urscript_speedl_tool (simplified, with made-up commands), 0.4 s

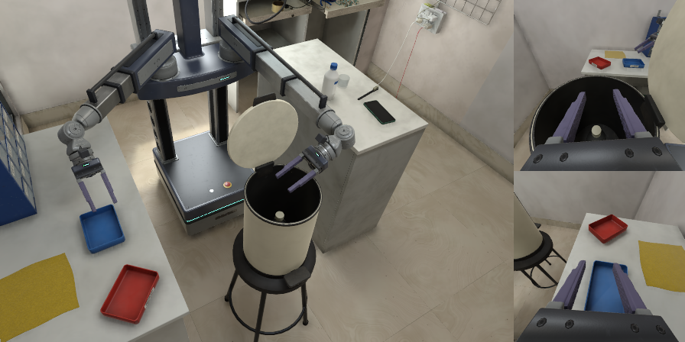R -433 899 676, 44 62 -66, -83 0 -55, 52. L 123 836 731, -78 35 -51, -58 -10 81, 52. Camera 1028, 3 73 68, 100 -4 0

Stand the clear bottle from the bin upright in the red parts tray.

right: speedl(in_tool([0.000, 0.000, 0.000, 0.00, 0.00, 0.00]), a=5)
right: rq_move(89)
left: speedl(in_tool([-0.029, -0.016, 0.051, -0.02, -0.21, 0.20]), a=5)
left: rq_move(89)
